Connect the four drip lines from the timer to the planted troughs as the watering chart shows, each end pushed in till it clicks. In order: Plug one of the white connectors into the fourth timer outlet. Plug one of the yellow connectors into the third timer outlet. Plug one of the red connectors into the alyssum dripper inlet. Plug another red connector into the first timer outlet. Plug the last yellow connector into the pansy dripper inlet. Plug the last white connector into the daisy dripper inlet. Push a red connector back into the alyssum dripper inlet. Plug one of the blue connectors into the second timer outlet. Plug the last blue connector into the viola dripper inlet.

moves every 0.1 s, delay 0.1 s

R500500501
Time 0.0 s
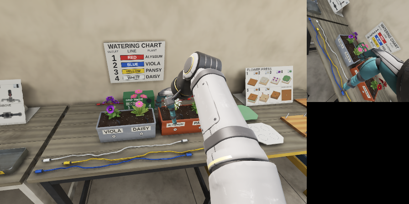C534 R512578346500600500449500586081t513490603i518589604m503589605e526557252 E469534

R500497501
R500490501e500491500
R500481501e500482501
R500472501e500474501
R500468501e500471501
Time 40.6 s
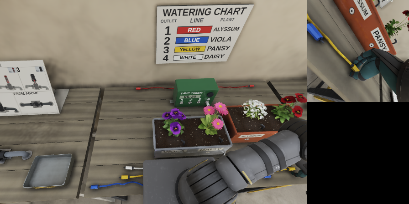C553 R656677286515599506491495599019t512523605i520553606m505555605e596588285 E497553

R500500502t501505500i500493500m500495500
Rt501505500i500493500m500495500
Rt501505500i500493499m500495500
Rt500499500i500498499m500494500
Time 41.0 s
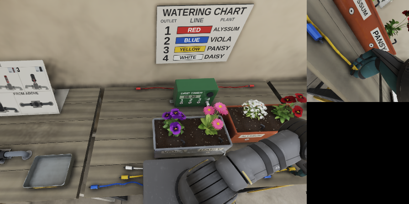C553 R656677286515599507491495599012t512525605i520549607m505550606e596588284 E497553

Rt501506499i499494498m500498499
Rt501514496i498491497m500495497
Rt502522492i498488496m499493495
Rt503523491i498488495m499491495
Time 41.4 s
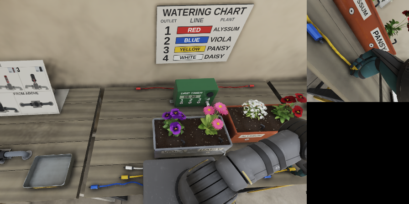C553 R656677286515599507491495599009t512527605i520548606m505549605e596588284 E497553

Ri497487495
Ri497487495
hold
hold
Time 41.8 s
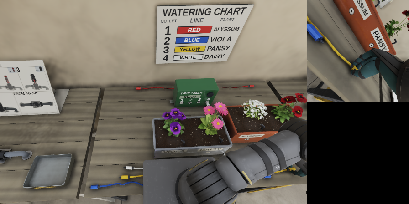C553 R656677286515599507491495599009t512527604i520548606m505549605e596588284 E497553

R506486500500499500500
R514473499499496500500
R529460499499491499500
R540457501498485499500
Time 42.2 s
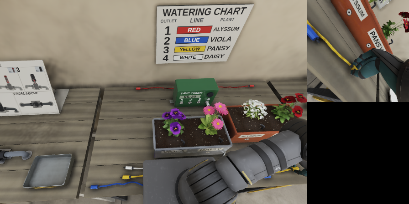C553 R660671286515599507487495599009t512527604i521548606m505549605e597587283 E497553

R537458507497480498500
R525459515496477498500
R504458526496476497500
R485456534496476497500
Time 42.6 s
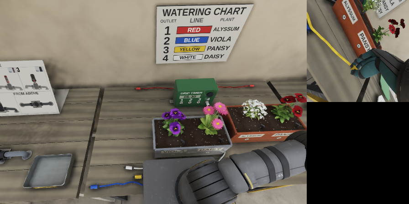C553 R669658289515599507465499594009t512527604i521548606m505549605e600592278 E497553

R469455540497478497500e478470530
R459456542497479497500e470462535
R453458542498481498500
R449459542498482498500
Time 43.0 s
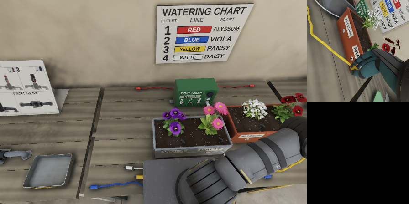C553 R657642303517598507442504581009t512527604i521548606m505549605e592581287 E497553

R447461541498483498500
R445463541498483498500
R444465541498483498500
R443466541498483499500
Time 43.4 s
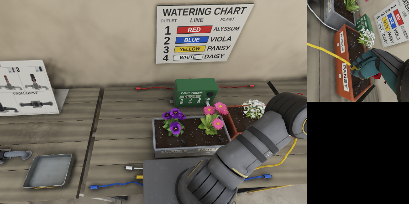C553 R643632314519598508430507571009t512527604i521548606m505549605e578569294 E497553

R443467541498482499500e455472506
R443468541499482498500t505522492i497486495e457475503
R443471542499481498500
R442473543499480498500
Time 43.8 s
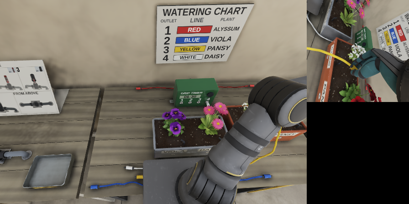C553 R623621329519597511416511554009t512527605i522547606m505549605e564560295 E497553

R442476543499479497500
R443480543499477497500
R448486541499476496500
R453493538500475496500
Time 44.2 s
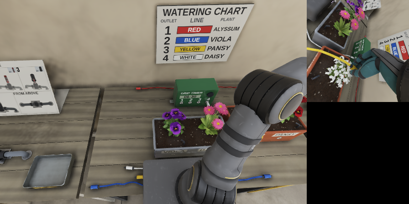C553 R607615341520597514407514534009t512526605i522547606m505549605e554555294 E497553

R461503534500474496500
R467513530500474496500
R471527527500474497500i495486494m500491496
R474539524501475497500e493512520
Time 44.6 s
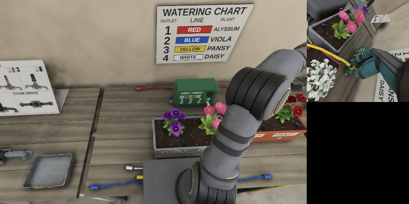C553 R596618351520596520402519507009t512526605i522547606m506549605e551556297 E497553

R474552522501478498500
R473560519501483499500
R470565516500489499500
R468565514
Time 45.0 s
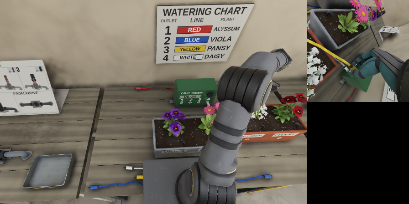C553 R588635358517596524403520487009t512526605i522547606m507549605e549561303 E497553

R464564513500499500500t506523491
R462562512501502500500
R461556511501505500500e486512515
R462550509500507500500
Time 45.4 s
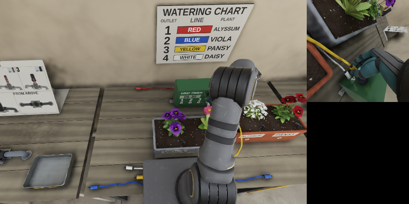C553 R576655362517596524403520487009t513526605i523547606m507549605e546565308 E497553

R468540508500507500500
R475530506500506500500
R484518504500504500500
R492509502
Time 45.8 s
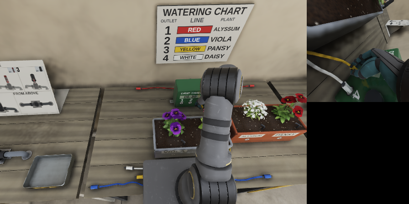C553 R567667364519596523402521494009t513526605i523547606m507549605e543568312 E497553

Rt507523491i494486494
R499501500
hold
Ri498486494m498493497
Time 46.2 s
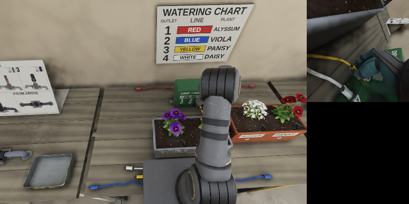C553 R566668364519596523402521494009t515526605i518548606m506548605e543568312 E497553

hold
hold
Rt503523491
R500501501500499500500
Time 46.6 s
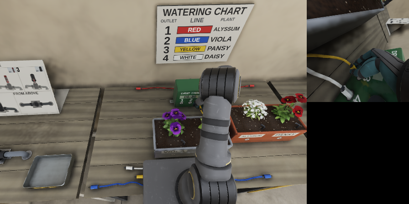C553 R566667364519596523402521494009t515526605i518548606m505548605e543568312 E497553

R501503502500496500500
R501504503499495500500t502523491
R501503504
R500501505
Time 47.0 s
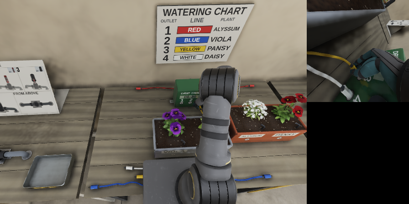C553 R566668365518596523403521490009t514526605i518548606m505548605e543570313 E497553

R500500505
R500500505
R500500505
R500500505t501522491i499486495
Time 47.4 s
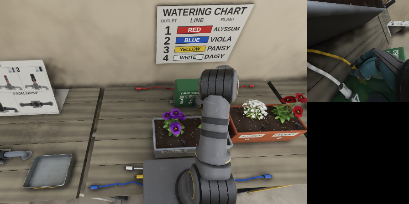C553 R566669366518596523403521490009t514526605i518548606m505548605e543571314 E497553

hold
hold
hold
hold
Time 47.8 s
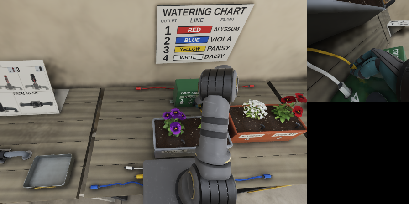C553 R566669367518596523403521490009t514527604i519549607m505548605e543571314 E497553

hold
R500500503
R500500504t500525490i498484493m500492496
Rt500525489i498483493m500491496
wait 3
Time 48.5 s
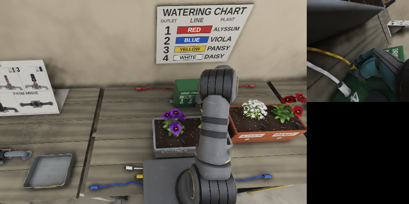C553 R567668368518596523403521490009t514527604i522548606m505548605e543571314 E497553

R499499504t500528488i494484493
R499498506t500529486i494483492m499490495
R499499509
R499499511
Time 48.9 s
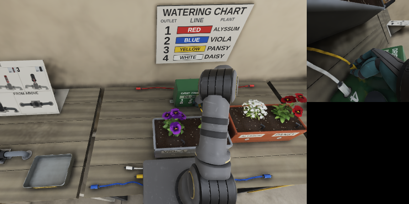C553 R566668368518596522403521490008t514528604i517549606m505548605e544571315 E497553

R500500510
Rt499527488i500480492m500489495
hold
hold
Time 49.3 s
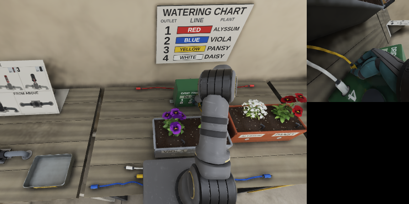C553 R566668369518596522403520489008t514528604i515549606m505549605e544572315 E497553

R500500502t498521492i503484494m500491496
R500500499t499507498i502494498m500497499
R500500498t500500499i499501500m500501500
Rt500500499i497502500
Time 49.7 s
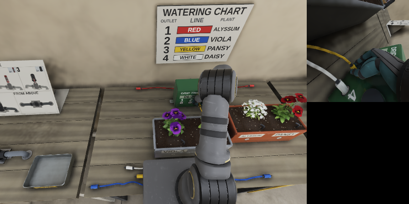C553 R566668369518596523403521490010t514527604i517549607m505549605e544571315 E497553

Rt500499500i498502500m500502500
R500497499t500499500i499503500m500503500
R498485498t500496500i500507499m500506500
R495471496t499494500i501508499m500507500
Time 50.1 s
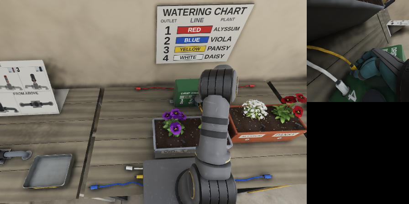C553 R566667368518596523403521490017t514524604i515553606m505553605e543571314 E497553

R487455494500501500500t499496500i503505499e487475478
R479445493499503500500t499499500i504502500
R472443495498510501500
R469446498496517502500i502500500
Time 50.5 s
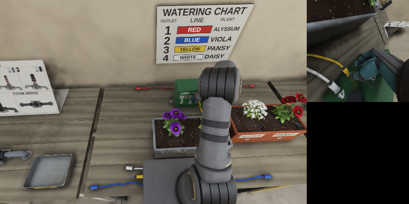C553 R562654367518596522403521491025t513520604i518558606m505558605e539562306 E497553

R467452503495522503500
R465457508495524504500
R465462514496524504500
R463466518496524505500
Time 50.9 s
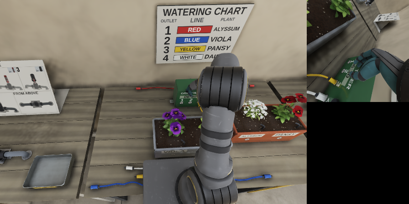C553 R550637368520597512403518516025t513521604i520558606m505558605e535556297 E497553

R463471522496525505500
R463476524497525506500
R463481526497525506500
R463486526498525506500e484504503
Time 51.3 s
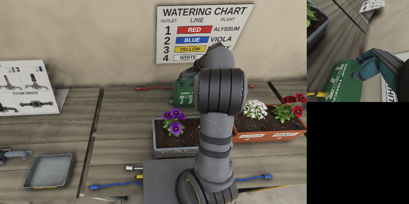C553 R540630374517598504409514538025t513521604i520558606m505558605e532555295 E497553

R463491527498525506500
R464494527498525506500
R464496527499525506500
R465499527499525506500
